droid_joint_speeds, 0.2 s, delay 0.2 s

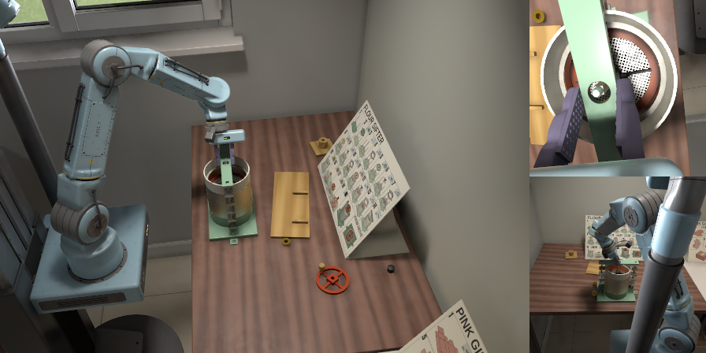R joints -54 25 -24 109 -38 77 -72, 436 173 225, -1 -50 -87, -100 0 1, 29. Torso joints 514. Camera 468 -950 1153, 6 74 -67, 99 -12 -4

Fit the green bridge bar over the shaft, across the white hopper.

[-0.03, 0.02, -0.01, 0.06, 0.03, -0.14, 0.12, 0.99, -0.001]
